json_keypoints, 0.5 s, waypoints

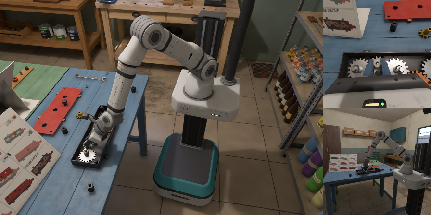R 482 -444 41, 12 -63 -77, -98 -20 0, 21. Base. Camera 1042 67 898, -70 -19 -68, -27 96 1
{"arm": {"points": [467.5, -369.3, 133.2, 502.3, -440.4, 40.7, 462.5, -448.5, 40.9]}, "base": [0.0, 0.0, 0.000]}

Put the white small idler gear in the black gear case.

{"arm": {"points": [466.5, -368.9, 126.7, 496.1, -440.9, 34.2, 467.3, -446.8, 34.2]}, "base": [0.2, 0.0, 0.000]}
